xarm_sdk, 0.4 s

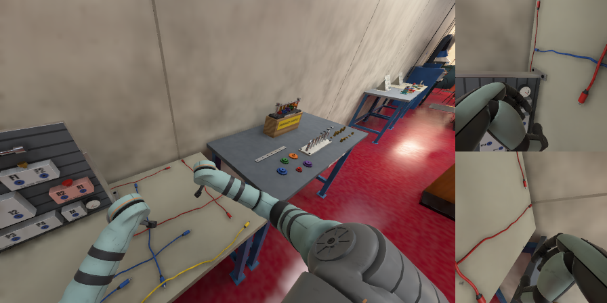R 537 -335 133, -2 -57 -82, 100 -4 0, 14, tips 14 21 91, 14 58 91, 5 37 62. L 536 62 133, 8 57 -82, -99 14 0, 12, tips 14 -22 91, 14 -57 92, 6 -36 62. Base. Head -38 31. Camera 106 -56 639, 64 -52 -57, -61 -79 5
right.set_servo_cartesian([537.2, -334.5, 133.2, 179.9, 35.0, 87.8])
right.set_gripper_position(143)
right.move_thumb(14.0, 21.1, 90.7)
right.move_index(14.3, 57.7, 91.3)
right.move_middle(5.4, 36.8, 62.4)
left.set_servo_cartesian([535.9, 62.3, 132.6, -179.9, 34.9, -97.8])
left.set_gripper_position(130)
left.move_thumb(14.3, -21.6, 90.7)
left.move_index(14.2, -56.8, 91.7)
left.move_middle(5.7, -36.2, 62.4)
base.move(0.0, 0.0, 0.0)
head.move(-37.6, 31.0)

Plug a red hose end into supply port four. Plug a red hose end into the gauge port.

right.set_servo_cartesian([537.0, -341.8, 128.9, 180.0, 34.9, 87.8])
right.set_gripper_position(144)
right.move_thumb(14.6, 20.8, 90.7)
right.move_index(14.4, 57.9, 91.4)
right.move_middle(5.4, 36.9, 62.5)
left.set_servo_cartesian([538.0, 59.6, 128.2, -179.9, 34.9, -97.9])
left.set_gripper_position(132)
left.move_thumb(14.8, -21.8, 90.8)
left.move_index(14.1, -56.8, 91.7)
left.move_middle(5.7, -36.2, 62.5)
base.move(0.0, 0.2, 0.0)
